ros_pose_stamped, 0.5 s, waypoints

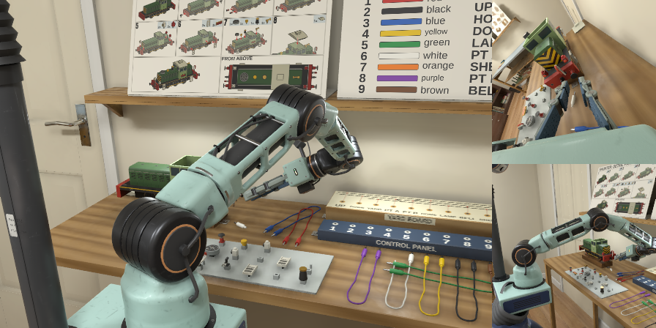R 633 90 881, -8 89 -46, 94 -9 -34, 25. Base. Camera -542 -390 1376, 88 37 -31, 37 -93 -5
pose: {position: {x: 0.6328, y: 0.0899, z: 0.8806}, orientation: {x: -0.687, y: -0.506, z: -0.272, w: 0.445}}
gripper: {position: 0.0251}
base: {forward: 0.0000, left: 0.0000, turn_left: 0.000}

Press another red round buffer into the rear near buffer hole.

pose: {position: {x: 0.5816, y: 0.0920, z: 0.8828}, orientation: {x: -0.864, y: -0.342, z: -0.126, w: 0.348}}
gripper: {position: 0.0291}
